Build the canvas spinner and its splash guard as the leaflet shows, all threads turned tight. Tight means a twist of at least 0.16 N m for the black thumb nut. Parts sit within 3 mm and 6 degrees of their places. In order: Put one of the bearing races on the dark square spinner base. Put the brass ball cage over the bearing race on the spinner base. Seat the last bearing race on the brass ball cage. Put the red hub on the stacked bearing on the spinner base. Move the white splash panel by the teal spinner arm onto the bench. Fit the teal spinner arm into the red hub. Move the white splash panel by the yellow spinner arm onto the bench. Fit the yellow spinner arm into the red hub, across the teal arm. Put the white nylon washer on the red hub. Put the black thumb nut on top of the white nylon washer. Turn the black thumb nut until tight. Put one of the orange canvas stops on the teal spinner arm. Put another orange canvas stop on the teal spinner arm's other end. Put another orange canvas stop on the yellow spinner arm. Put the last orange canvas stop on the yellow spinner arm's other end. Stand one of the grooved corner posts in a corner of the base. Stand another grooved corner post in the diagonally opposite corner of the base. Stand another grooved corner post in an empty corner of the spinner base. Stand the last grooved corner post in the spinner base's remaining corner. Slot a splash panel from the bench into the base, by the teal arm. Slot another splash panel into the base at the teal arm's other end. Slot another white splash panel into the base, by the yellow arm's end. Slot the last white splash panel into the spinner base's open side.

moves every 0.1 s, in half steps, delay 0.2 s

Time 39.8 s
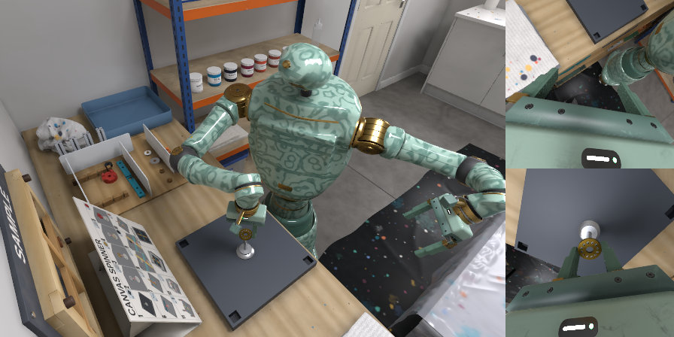C543 R499702383501600501401500512041e446667428 L610668364444583506511500599110e672656417

R500500500
hold
R500508500
R498516501
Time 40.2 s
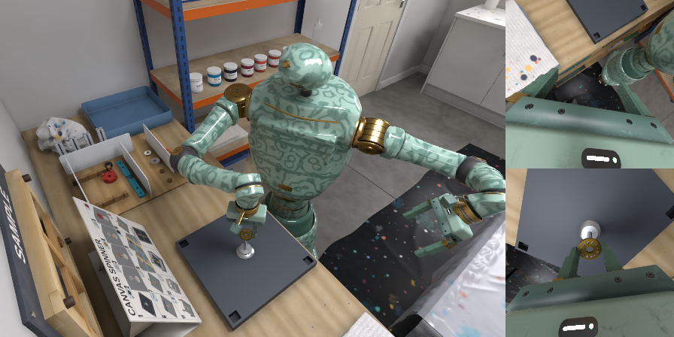C543 R499703383501600501401501512041e446667429 L610668364444583506511500599110e672656417

R501524502498500501500
R501526502
R501524502
R498520501
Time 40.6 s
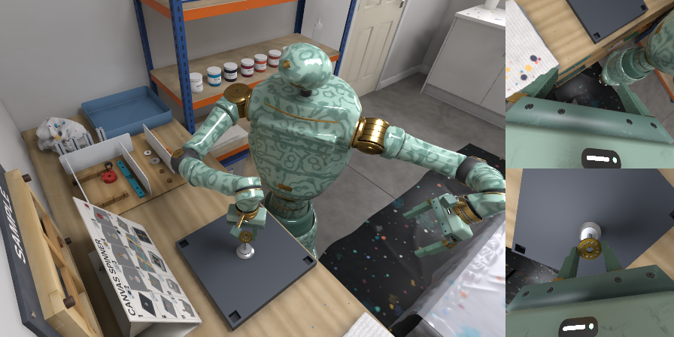C543 R499707383500600500401500512041e447670429 L610668364444583506511500599110e672656417

R498518501e506522505
R500516500
R501516502
R501518502
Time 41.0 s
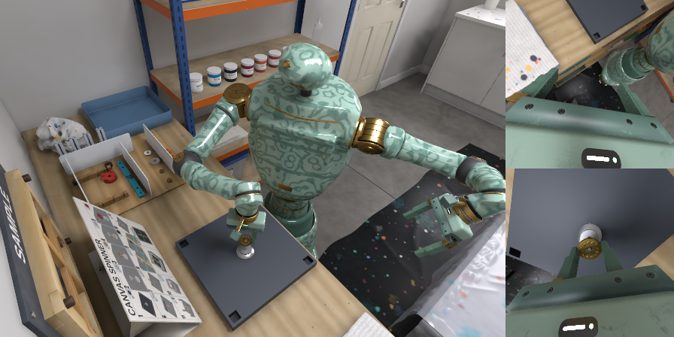C543 R499711383500600500401500512041e447674430 L610668364444583506511500599110e672656417

R501524502
R501530502
hold
R499520503
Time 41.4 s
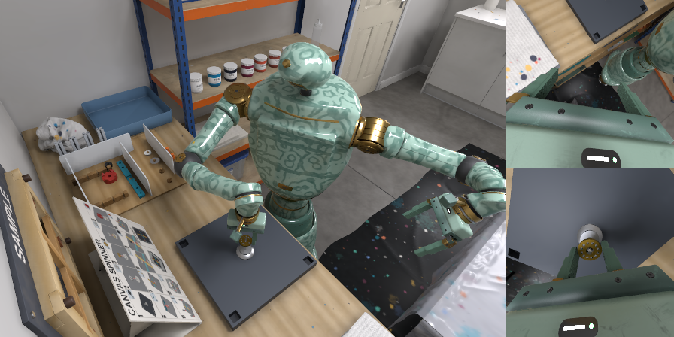C543 R499712383500600499401500512042e448676431 L610668365444583506511500599110e672656417

hold
hold
R501528502
R501540502
R499546503
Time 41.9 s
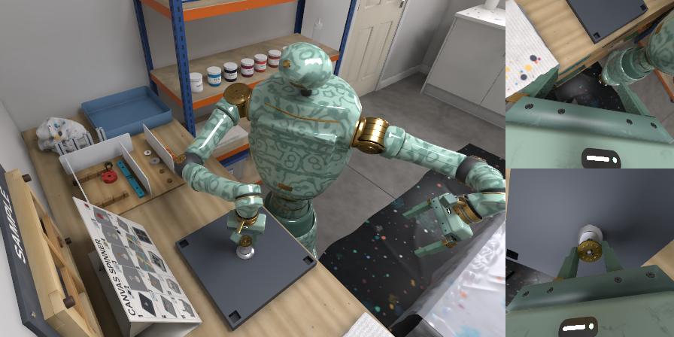C543 R499714383500600499401500512041e448677431 L610668365444583506511500599110e672656417

R499548503
R499546503e512538514
R499540503
R499530503
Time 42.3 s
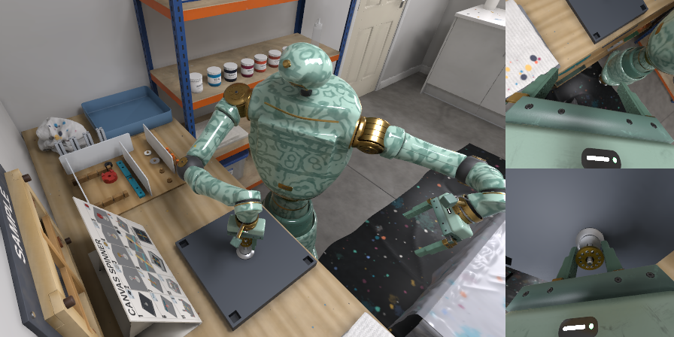C543 R499720383500600499401500512042e449681433 L610668365444583506511500599110e672656417

R499520503
R499508503
R499500503
R499498503
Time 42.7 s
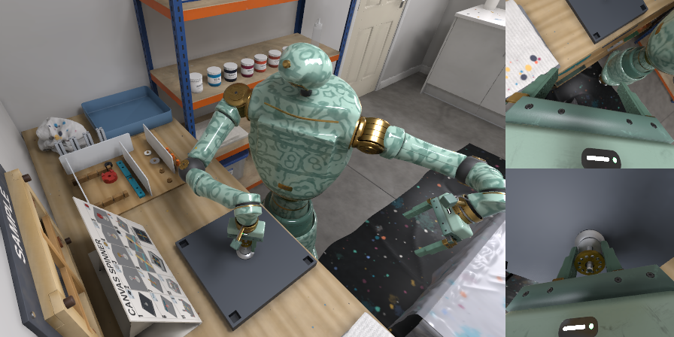C543 R499722383500600499401500512041e450684434 L610668365444583506511500599110e672656417

hold
hold
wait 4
R499498503500500500515
hold
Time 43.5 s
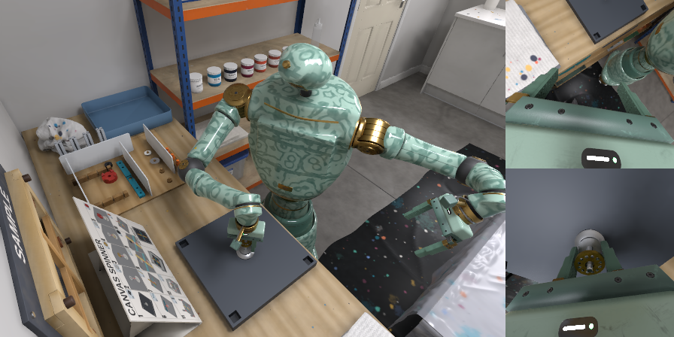C543 R499722383500600500401500512041e450684434 L610668364444583506511500599110e672656417

hold
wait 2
R500500500
hold
hold
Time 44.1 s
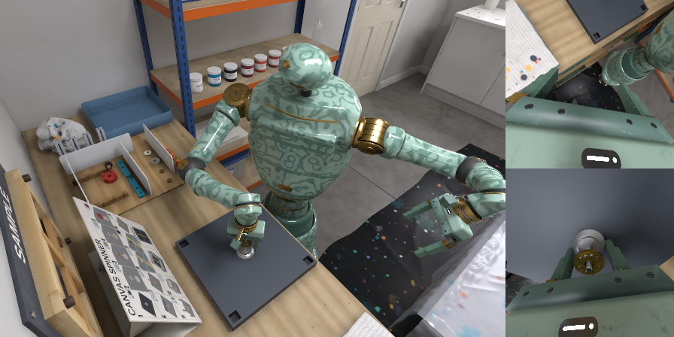C543 R499722383500600500401500512056e450683434 L610668365444583506511500599110e672656417

R500488500
R500474500
R497458502
R492446506
R478432510500502500500
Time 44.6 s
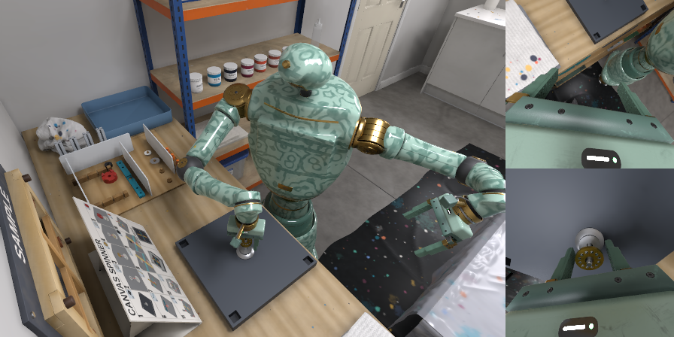C543 R499717383500600500401500512056e448679432 L610668364444583506511500599110e672656417

R462426519500506500500e457442505
R432448532501510502500e441460531
R408476543503514501500e428480554
R399494547502516499500e425492571
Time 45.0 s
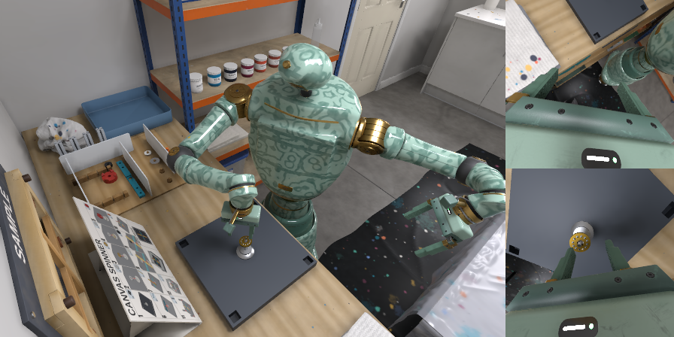C543 R490704387500600499401500516056e439669434 L610668364444582506511500599110e672656417

R399500550502516499500e429498580
R399498555501516502500e437496585
R400498556501516502500e442496588
R401500558501516502500e450494590
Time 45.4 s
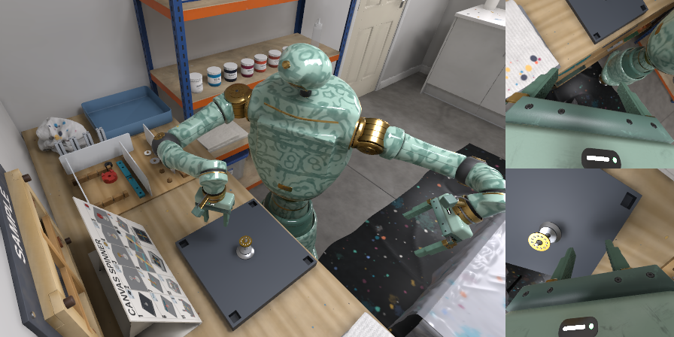C543 R472703396501600500403501526056e427668446 L610668364444583506511500599110e672656417

R403500560501516502500e456492595
R405500563500516500500e463488598
R407500566502516499500e470486601
R409500569503516501500e475482602
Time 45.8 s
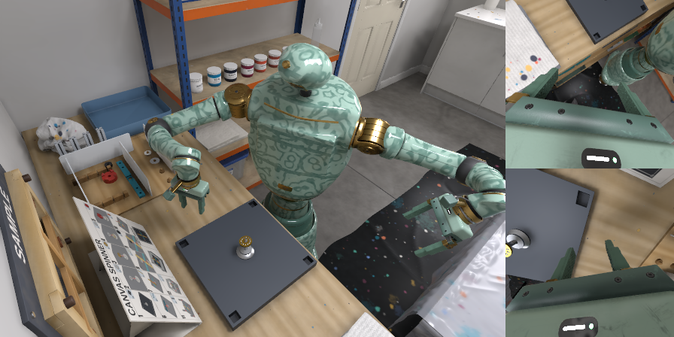C543 R451702408500600499407500537056e416666466 L610668364444583506511500599110e672656417

R413498572501516502500e482476602
R416498575501518502500
R418498578501518502500
R422498580501516502500
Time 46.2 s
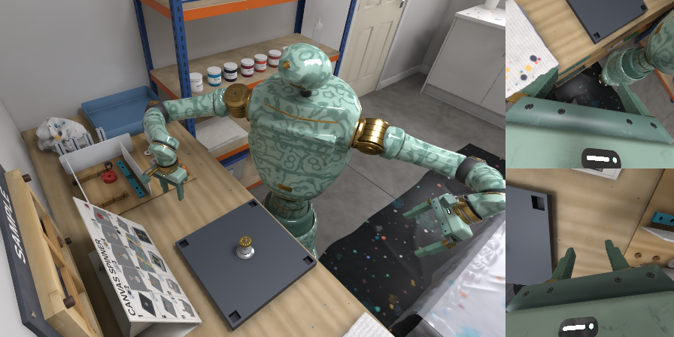C543 R432702423500600500412500548056e411663488 L610668365444583506511500599110e672656417

R426498583500516500500
R428498586500516500500
R429500587503516501500
R435508589503516501500
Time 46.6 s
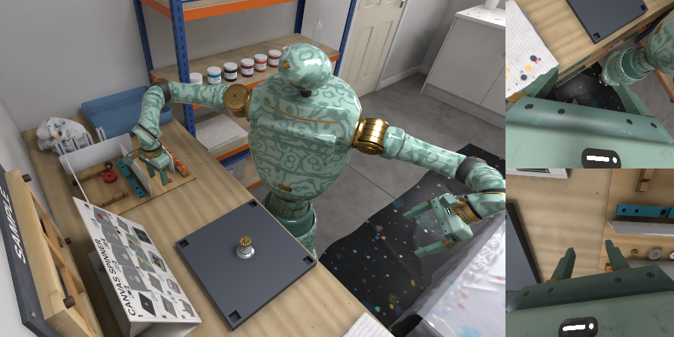C543 R415702441500600499419500559056e412651510 L610668365444583506511500599110e672656417

R437518589500514500500
R441532587500514500500
R444542584500514500500
R449546581500514500500e521484531
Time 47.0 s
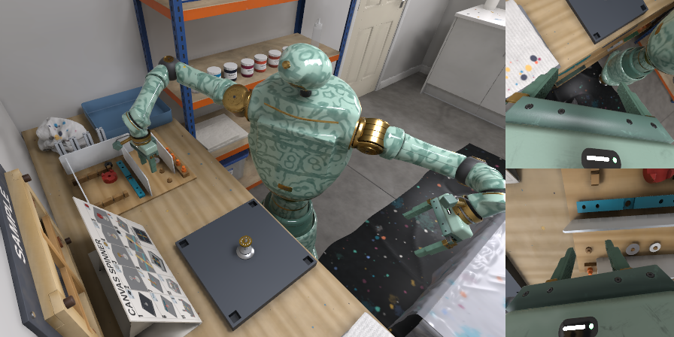C543 R400706462500600500427500569056e420633529 L610668365444583506511500599110e672656417

R451544580501514502500e517492525
R458540570501512502500e512496518
R466534560500510500500
R475524544500506500500
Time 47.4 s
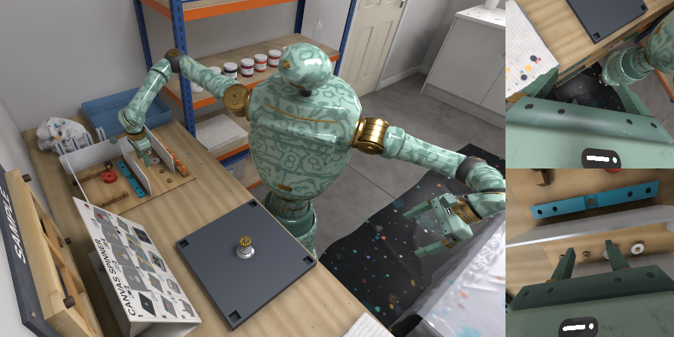C543 R390715477500600500434500575056e423631533 L610668365444583506511500599110e672656417

R483516531500504500500
R490508517
R496502505501502502500
hold
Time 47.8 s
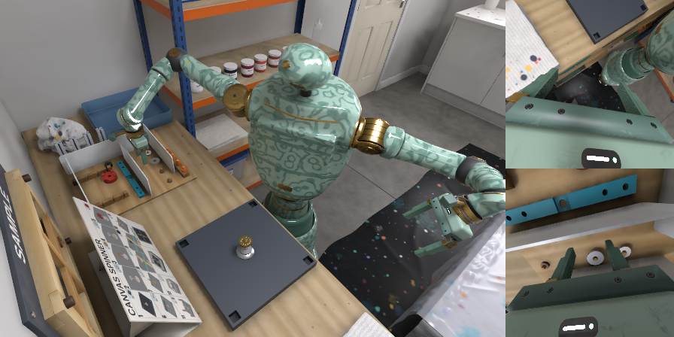C543 R385720485500600500437500578056e425631535 L610668365444583506511500599110e672656417

hold
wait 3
R502500499
hold
hold
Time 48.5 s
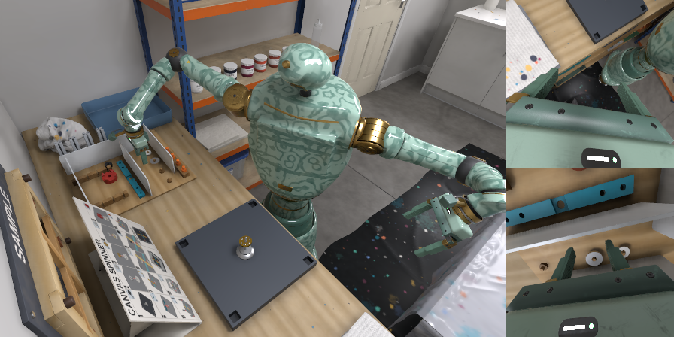C543 R385720486499600500438499578056e425631535 L610668365444583506511500599110e672656417

hold
R507502507
R517506515
R526510521
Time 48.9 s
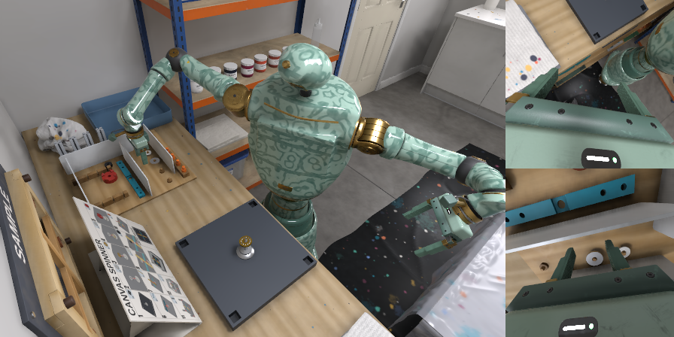C543 R385720486499600500438500578056e425631535 L610668365444583506511500599110e672656417

R531514525499500498500
R534518528
R533520526
R521526517
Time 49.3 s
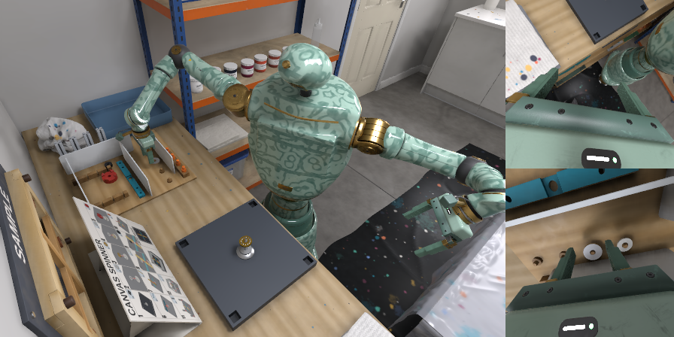C543 R391723490500600500438500578056e427628538 L610668365444583506511500599110e672656417

R508530509
R502528503
R500518500
R500508500e498510501
